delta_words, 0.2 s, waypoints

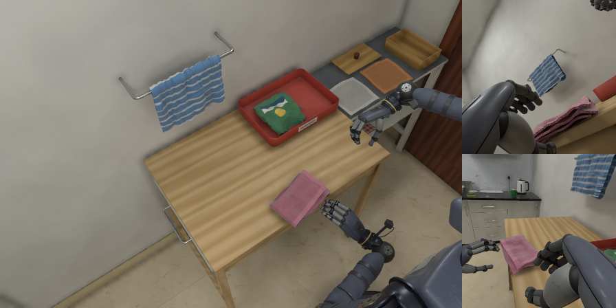R 391 1105 818, -23 79 -57, -97 -26 3, 35, tips 15 22 124, 21 72 125, 4 72 125, -13 72 122, -28 74 110. L 256 1244 620, -71 36 60, 29 93 -21, 62, tips 15 -8 124, 21 -86 125, 4 -85 125, -13 -86 122, -28 -88 110. Base. Camera 2099, -7 81 58, 100 8 0

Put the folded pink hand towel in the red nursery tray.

R near 1 open 1t500501500i500499500m500500500r500500500l500500500 L left 14 down 5 near 11 tipaway 2 ccw 1 open 1t500500500i500500500m500499500r500500500l501500500 B500500500
